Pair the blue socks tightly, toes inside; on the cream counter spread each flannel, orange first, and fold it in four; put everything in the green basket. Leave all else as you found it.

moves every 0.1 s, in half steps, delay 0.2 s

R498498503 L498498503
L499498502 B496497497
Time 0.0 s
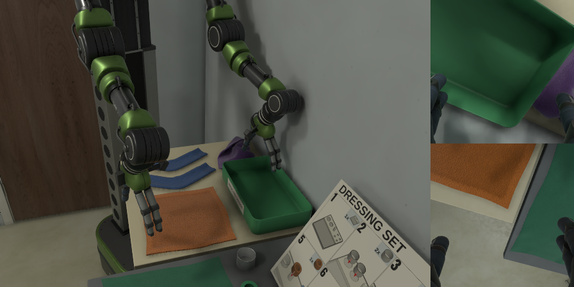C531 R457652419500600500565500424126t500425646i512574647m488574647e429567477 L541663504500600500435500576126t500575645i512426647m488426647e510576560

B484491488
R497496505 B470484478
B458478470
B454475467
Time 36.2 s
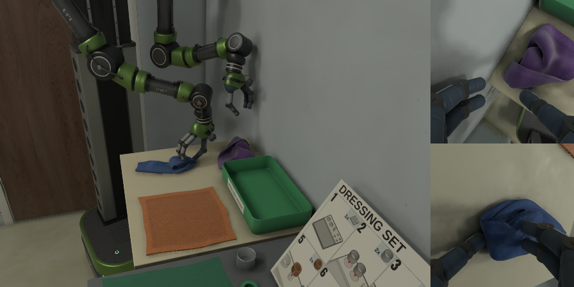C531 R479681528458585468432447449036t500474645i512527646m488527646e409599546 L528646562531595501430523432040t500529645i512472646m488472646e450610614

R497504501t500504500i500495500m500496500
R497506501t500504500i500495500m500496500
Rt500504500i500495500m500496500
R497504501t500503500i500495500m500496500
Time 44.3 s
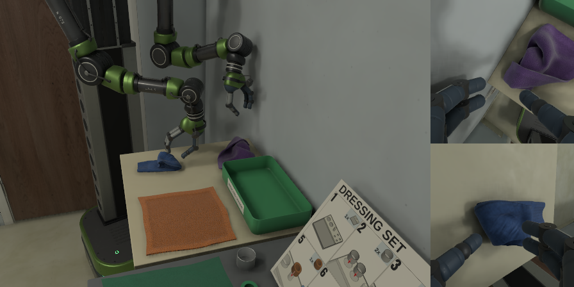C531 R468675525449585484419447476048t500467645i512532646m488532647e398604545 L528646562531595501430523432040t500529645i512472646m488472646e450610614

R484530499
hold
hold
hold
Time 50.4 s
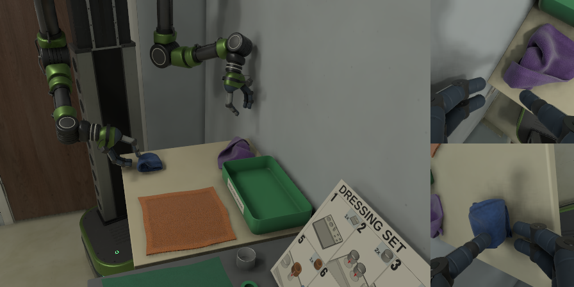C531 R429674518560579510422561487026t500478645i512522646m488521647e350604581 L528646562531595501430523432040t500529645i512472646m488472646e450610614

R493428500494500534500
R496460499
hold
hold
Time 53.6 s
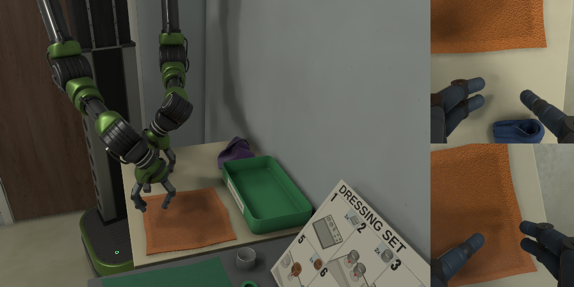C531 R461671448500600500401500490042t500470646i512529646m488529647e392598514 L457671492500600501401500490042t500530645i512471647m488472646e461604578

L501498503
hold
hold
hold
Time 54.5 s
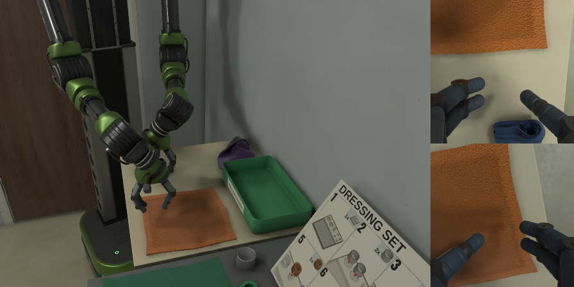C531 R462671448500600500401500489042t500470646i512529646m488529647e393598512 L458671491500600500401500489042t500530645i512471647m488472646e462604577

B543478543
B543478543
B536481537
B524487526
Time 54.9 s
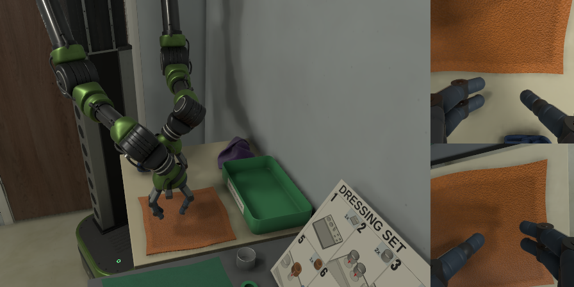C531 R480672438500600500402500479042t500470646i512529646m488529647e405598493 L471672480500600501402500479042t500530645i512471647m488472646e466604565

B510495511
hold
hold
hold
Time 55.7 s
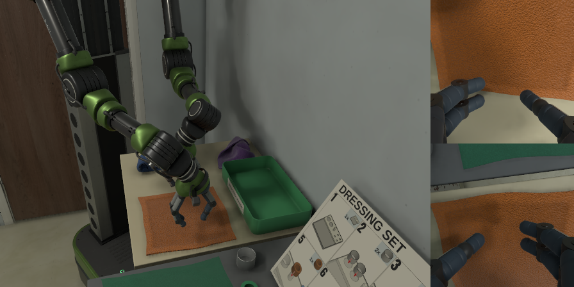C531 R490671435500600500404500473042t500470646i512529646m488529647e411598487 L479671476500600501404500473042t500530645i512471647m488472646e468604561

hold
hold
hold
hold
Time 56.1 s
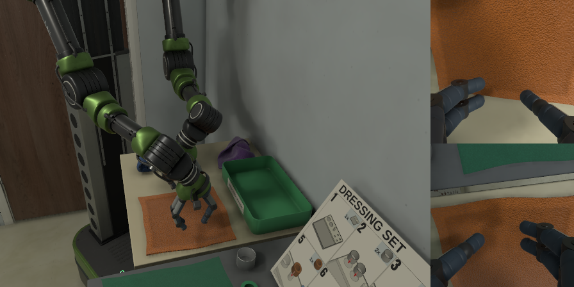C531 R490671434500600500404500473042t500470646i512529646m488529647e410598487 L479671476500600501404500473042t500530645i512471647m488472646e468604562

hold
R499524502 L499522502
R498546503 L495544504
R495562504 L494560505
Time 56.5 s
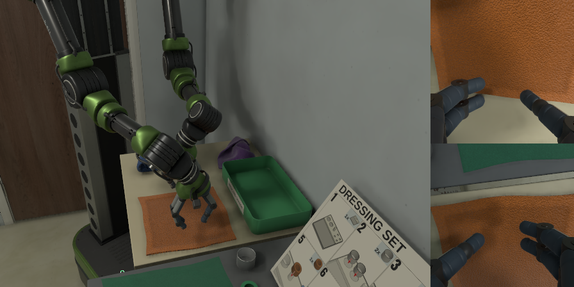C531 R490672434500600500404500473042t500470646i512529646m488529647e410598487 L479672476500600501404500473042t500530645i512471647m488472646e468604561

R496558502 L495560504500498500500
R499548502 L498550503
R499536502 L498538503
R499520502 L499522502497500501500
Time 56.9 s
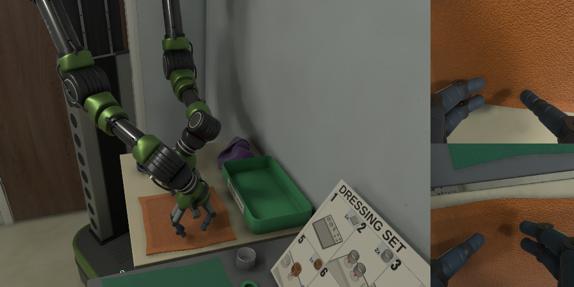C531 R489682434500600500404500473042t500470646i512529646m488529647e413596484 L478681476500600501404500472042t500530645i512471647m488472646e468604560

hold
L499510504t500500501m500499501
hold
hold
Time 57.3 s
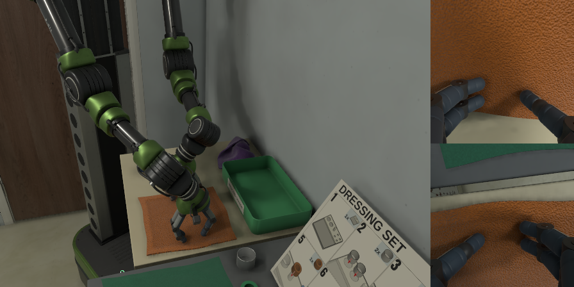C531 R490684434500600499404500473042t500470645i512529646m488529646e414595483 L478684476500600500404500472042t500530645i512471646m488471646e469603559

Rt500504500i500497501m500497501 Lt500497501i500503501m500503501
Rt500505500i500496500m500496500 Lt500495500i500504500m500504500
hold
R498510503501498498500t500505500i500495500m500496500 Lt500495500i500505500m500505500
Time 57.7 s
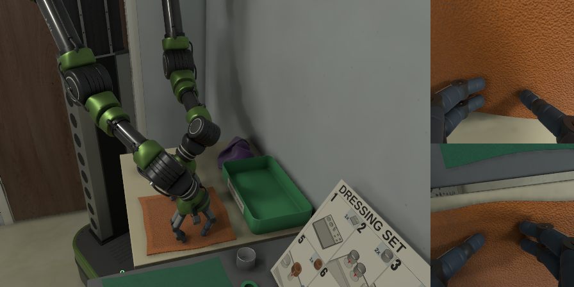C531 R490684434500600499404499473039t500472645i512528646m488528646e414595483 L478684476500600499404500472039t500529646i512472647m488473646e469603559

Rt500505500m500496500 Lt500495500
Ri500496500 Li500504500
Rt500504500i500496500m500497501 Lt500495500i500504500m500504500
Rt500504500m500497501 Lt500495500i500504500
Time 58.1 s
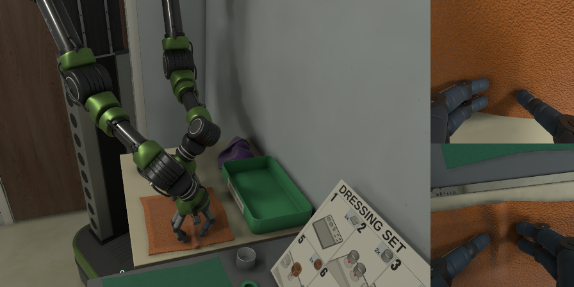C531 R490684434500600499404500472030t500477645i512524646m488525646e414595483 L478684476500600499404500472030t500524645i512476646m488477646e469603559

Rt500504500i500496501m500497501 Li500504500
Rt500504501m500496501 Lt500496501i500504501m500503501
Rt500504501i500496501 Lt500496501i500504501m500503501
Rt500505500i500495500m500496500 Lt500496501i500504501m500503501
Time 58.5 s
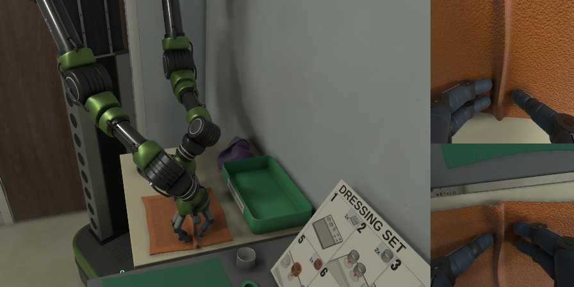C531 R490684434500600499404500472023t500481645i512521646m488522646e414595483 L478684476500600499404500472023t500520645i512480646m488479646e469603559

Rt500506499i500495500m500496500 Lt500495500i500505500m500504500
Rt500506499i500495500m500496500 Lt500494500i500505500m500504500
Rt500505500i500495500 Lt500494500i500505500m500504501
Rm500497501 Lt500495500i500505500m500504501
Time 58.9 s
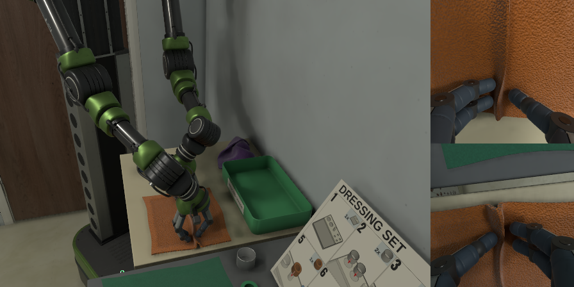C531 R490684434500600499404500472013t500487645i512516646m488518646e414595483 L478684476500600499404499472014t500515646i512485647m488483646e469603559

Rt500504501i500496501m500497501 Lt500501500i500505500m500504500
Rt500505500i500495500m500496501 Li500505500m500505500
Rt500503500m500495500 Li500505500m500505500
Rt500500499i500499499m500494500 Li500505500
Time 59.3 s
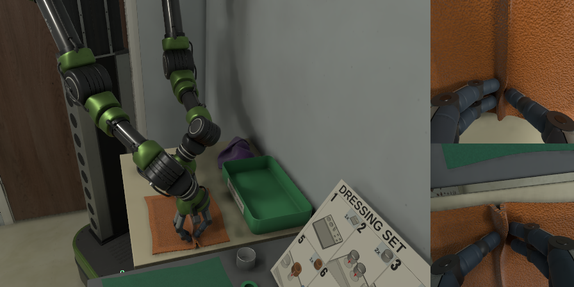C531 R490684434500600499404500472009t500490646i512515647m488517647e414595483 L478684476500600499404500472008t500513645i512489647m488488646e469603559

Rt500506497i500495498m500496498 Li500505500m500504500
Rt500515493i500488495m500489496 Li500505500m500504500
Rt500523488i500481492m500484493 Li500500501
Rt500521488i500481492m500484493 Li500499500m500504501
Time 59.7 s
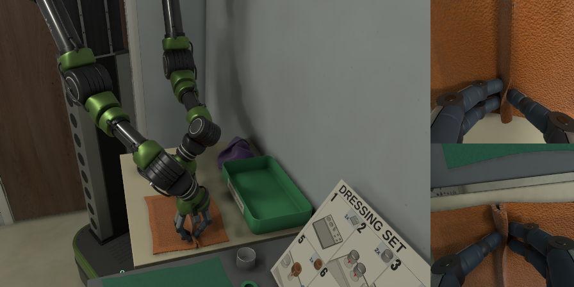C531 R490684434500600500404500472001t500494644i512512646m488513645e414595483 L478684476500600499404500472004t500514645i512493647m488493646e469603559

hold
Lm500504500
Lt500496499i500504499m500503499
Lt500487494i500511496m500509495
Lt500478489i500517492m500515492
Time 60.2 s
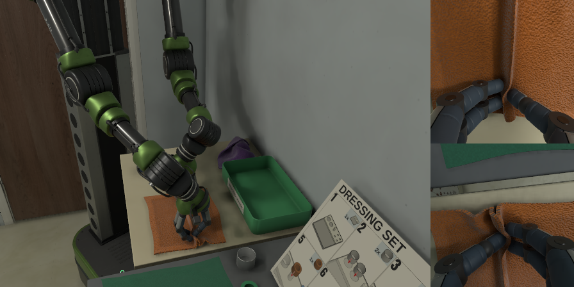C531 R490684434500600499404500472000t500496643i512512646m488512645e414595483 L478684476500600499404500472003t500514645i512493646m488495646e469603559

Lt500477488i500518491m500517491
hold
Lm500516492
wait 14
R499470502 L498472506
R501432503 L497434508
R508400503 L503402507501500498500i500516492
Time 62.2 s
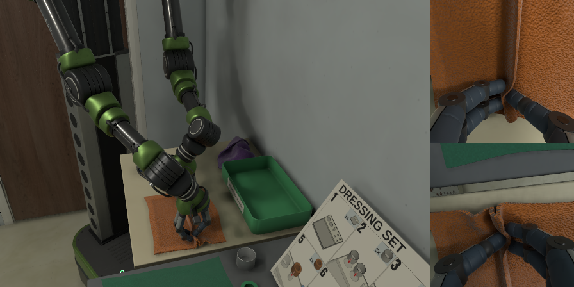C531 R490684434500600500404500472000t500496643i512512646m488512645e414595483 L478684476500600499404500472000t500512644i512495645m488496645e469604560

R515390506499500497500 L512392511502500497500
R534398511502502494500 L532400517503500492500
R555406516504502491500 L553410522504502491500
R576416520505502486500 L574420524505502486500
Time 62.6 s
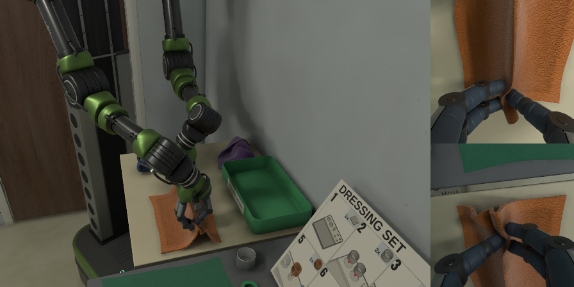C531 R492669434501600500404501472000t500496644i512512646m488512645e411598487 L480669477501600500404501472000t500512644i512495645m488496645e468605563

R582424522505502486500 L581430524505502486500
R561448517503500488500 L560452519505500489500
L531476514
L507492507
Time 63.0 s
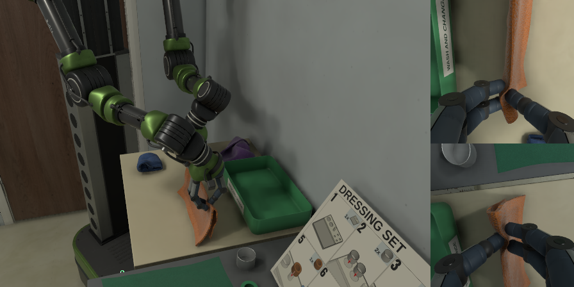C531 R504656438508600503404508473000t500495644i512511646m488512645e416596486 L492655480508600502404509473000t500512644i512495646m488496645e470605563

R500494500
hold
hold
hold
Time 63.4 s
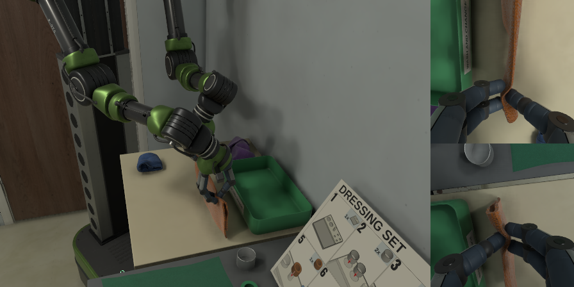C531 R506653439510599503404511473000t500495644i512511646m488512645e416595486 L494653481510599503404510473000t500512644i512495646m488496645e471605563

R500498500
hold
hold
hold
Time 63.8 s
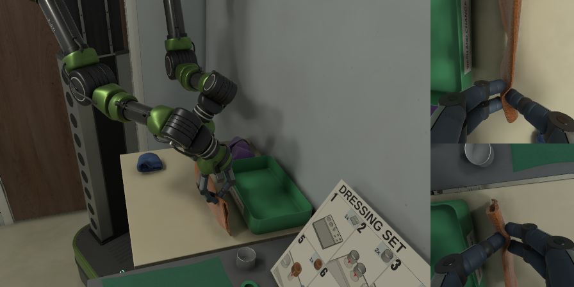C531 R506653438510599503404511473000t500495644i512511646m488512645e416595486 L495653481510599503404511473000t500512644i512495646m488496645e471604563

hold
hold
hold
hold
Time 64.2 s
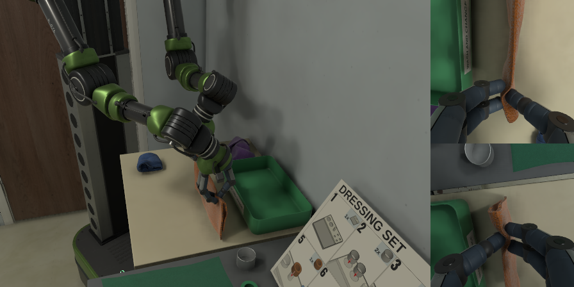C531 R506653438510599503404511473000t500495644i512511646m488512645e416595486 L494653481510599503404511473000t500512644i512495646m488496645e471604563

hold
hold
hold
hold
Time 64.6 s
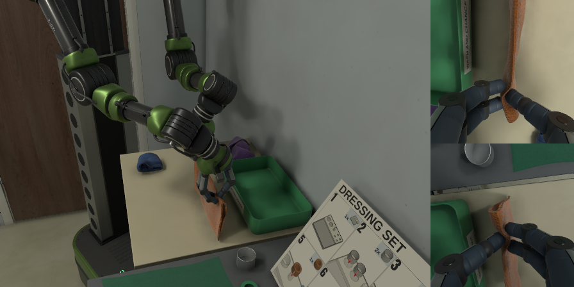C531 R506653438510599503404511473000t500495644i512511646m488512645e416595486 L495653481510599503404511473000t500512644i512495646m488496645e471604563

hold
hold
hold
hold
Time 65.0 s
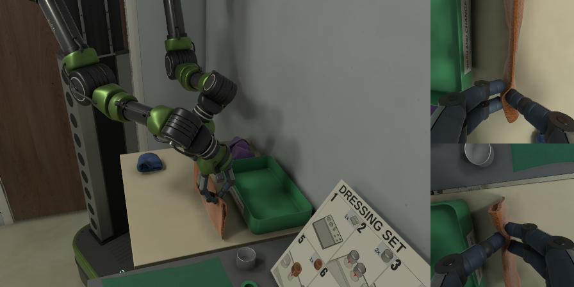C531 R506653438510599503404511473000t500495644i512511646m488512645e416595486 L495653481510599503404511473000t500512644i512495646m488496645e471604563

hold
hold
hold
hold
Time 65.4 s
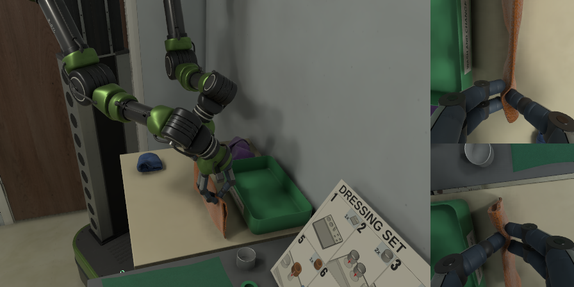C531 R506653438510599503404511473000t500495644i512511646m488512645e416595486 L495653481510599503404511473000t500512644i512495646m488496645e471604563

hold
hold
R477524494504500481500 L475526498505500482500
R455548488509500462500 L452550489509500462500
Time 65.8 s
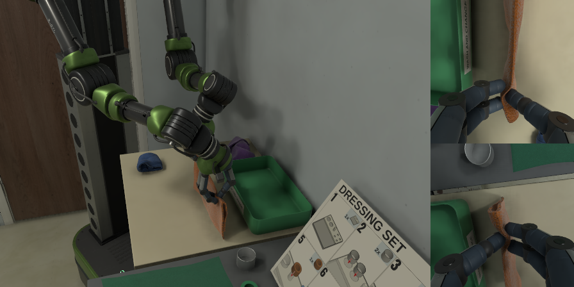C531 R506653438510599503404511473000t500495644i512511646m488512645e416595486 L495653481510599503404511473000t500512644i512495646m488496645e471604563

R426562481512502455500 L425564483513502453500
R415554476512502457500 L413558479510502456500
R412554474510502461500 L409558477510500461500
R416558474510500463500 L413562479509500465500
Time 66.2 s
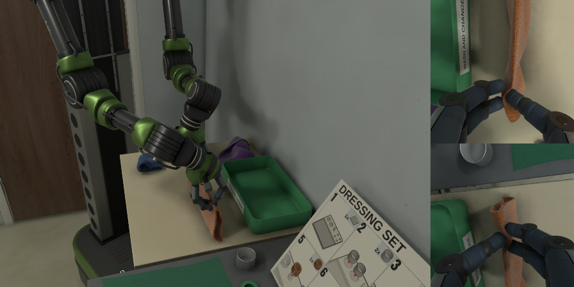C531 R499661437529595508408530474000t500495644i512511646m488512645e404601488 L487661479529595509408530474000t500511644i512495646m488496645e464605562

R425564478509500465500 L421568480508500467500
R433566481509500465500 L431570484508502467500
R439568483508500467500 L437570486507502468500
R445564484509500470500 L443568488508502471500
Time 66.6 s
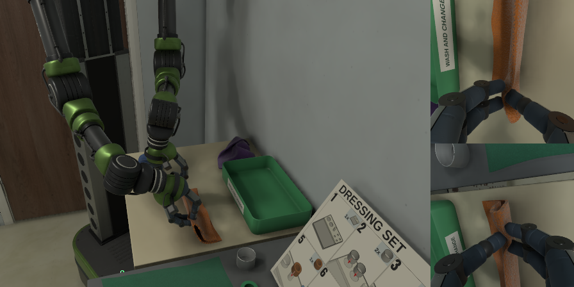C531 R485671433548587514417550477000t500495644i512511645m488511645e397603487 L474671475548586515417551476000t500511644i512495646m488496645e458603556

R462544491505502479500 L458548493504500481500i500517491
R482520495 L478526500502500489500
L492508504
hold
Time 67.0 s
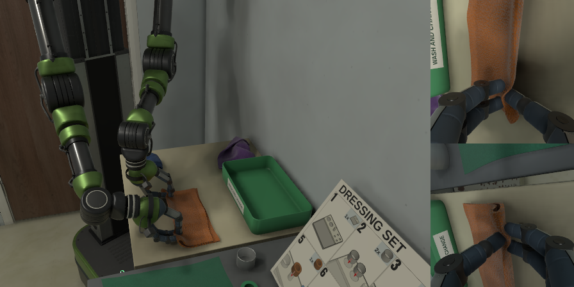C531 R477681430562577518426564480000t500495644i512511645m488511645e397600479 L466681473562577518426564479000t500511644i512495646m488496646e452599548

hold
hold
Ri500483493
Rt500512493i500489496m500491497 Lt500486494i500510495m500509495
